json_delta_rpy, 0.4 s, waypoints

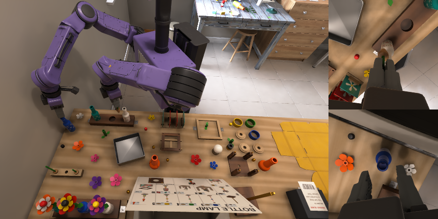R 582 -33 171, 20 1 -98, 3 -100 0, 40. L 331 83 223, 1 0 -100, 3 -100 0, 5. Base. Camera 386 578 833, -32 -48 -81, -87 49 5

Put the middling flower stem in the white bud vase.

{"right": {"position": {"x": 0.6, "y": 0.4, "z": -0.4}, "rotation": {"roll": 0.0, "pitch": -0.1, "yaw": 0.0}}, "left": {"position": {"x": -26.1, "y": -9.4, "z": 6.8}, "rotation": {"roll": -0.3, "pitch": 0.5, "yaw": -0.8}, "grip": 0.00}}
